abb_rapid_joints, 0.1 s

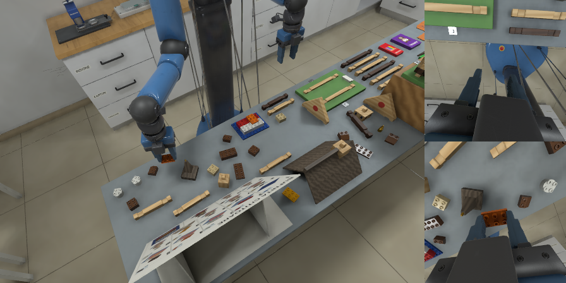R joints 31 0 102 0 -101 -15, 386 -397 112, 0 0 -100, -27 -96 0, 41. L joints -2 -46 139 0 -94 2, 165 213 151, 0 0 -100, 0 -100 0, 50. Torso joints 747. Base. Camera 864 -356 750, -58 15 -80, 39 92 -11
T_ROB_R: MoveAbsJ [30.7,-0.2,101.8,-0.1,-101.2,-15.3], vmax, fine, tool0;
T_ROB_R: g_MoveTo 40.6;
T_ROB_L: MoveAbsJ [-1.7,-45.7,139.3,0.0,-93.7,1.8], vmax, fine, tool0;
T_ROB_L: g_MoveTo 49.6;
Set_torso [747.0];
Set_base [0.0,0.0,0.0];

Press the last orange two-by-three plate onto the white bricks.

T_ROB_R: MoveAbsJ [26.9,-5.7,109.6,0.3,-103.7,-2.4], vmax, fine, tool0;
T_ROB_R: g_MoveTo 0.9;
Set_base [0.0,0.1,0.0];
